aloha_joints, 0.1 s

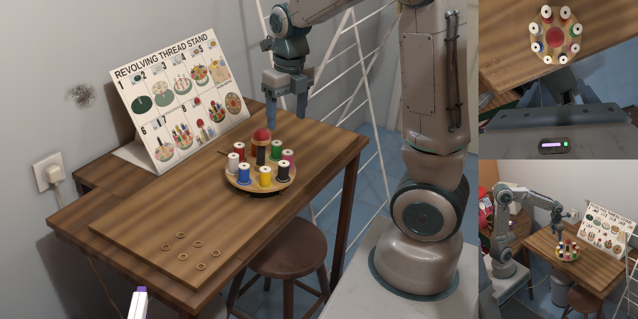R joints -2 7 -28 118 3 57 -4, 411 -163 1025, -1 0 -100, -41 -91 1, 75. Torso joints 487. Camera -14 781 1580, 42 -73 -54, -86 -50 0
[-0.032, 0.116, -0.496, 2.058, 0.057, 0.988, -0.069, 0.68, 0.487]

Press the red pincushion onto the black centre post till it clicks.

done
